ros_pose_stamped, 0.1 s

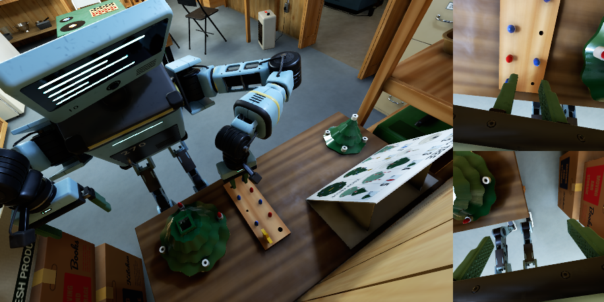R 383 -199 276, 0 0 -100, 0 -100 0, 110. L 432 210 113, 0 -1 -100, -11 -99 1, 32. Base. Camera 746 67 727, -58 22 -78, 51 85 -13
right_pose: {position: {x: 0.3834, y: -0.1987, z: 0.2759}, orientation: {x: -1.000, y: 0.000, z: 0.000, w: 0.001}}
right_gripper: {position: 0.1100}
left_pose: {position: {x: 0.4320, y: 0.2096, z: 0.1132}, orientation: {x: 0.998, y: -0.056, z: 0.001, w: 0.003}}
left_gripper: {position: 0.0323}
base: {forward: 0.0000, left: 0.0000, turn_left: 0.000}

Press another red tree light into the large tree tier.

right_pose: {position: {x: 0.3835, y: -0.1988, z: 0.2757}, orientation: {x: -1.000, y: 0.000, z: 0.000, w: 0.000}}
left_pose: {position: {x: 0.4400, y: 0.2404, z: 0.0952}, orientation: {x: 0.998, y: -0.060, z: -0.003, w: 0.000}}
